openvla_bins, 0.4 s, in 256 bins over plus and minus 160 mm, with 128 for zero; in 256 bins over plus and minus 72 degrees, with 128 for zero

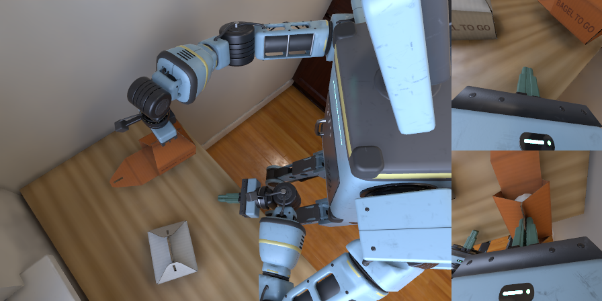R -185 -35 734, -9 38 92, -59 -77 26, 3. L -11 155 805, -90 10 43, 11 -90 43, 0. Base. Camera 819, 11 -41 -90

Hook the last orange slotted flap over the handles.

133 131 127 137 96 57 0 128 129 130 128 128 128 0 128 128 128
